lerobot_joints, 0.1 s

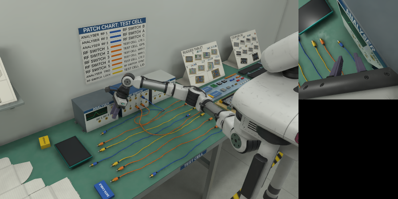R joints 19 87 -78 66 92 -77 -26, 896 230 899, 14 39 -91, 95 -33 0, 34. Torso joints 578. Base. Camera -65 755 1666, 66 -54 -52, -62 -78 2
{"j1.pos": 19.4, "j2.pos": 86.7, "j3.pos": -77.7, "j4.pos": 65.9, "j5.pos": 92.3, "j6.pos": -77.4, "j7.pos": -25.8, "grip.pos": 31, "t1.pos": 578.0, "forward.pos": 0.0, "left.pos": 0.0, "turn_left.pos": 0.0}

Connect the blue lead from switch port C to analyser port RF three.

{"j1.pos": 14.9, "j2.pos": 85.3, "j3.pos": -76.9, "j4.pos": 60.4, "j5.pos": 93.8, "j6.pos": -79.0, "j7.pos": -36.7, "grip.pos": 31, "t1.pos": 578.8, "forward.pos": 0.0, "left.pos": 0.0, "turn_left.pos": 0.0}
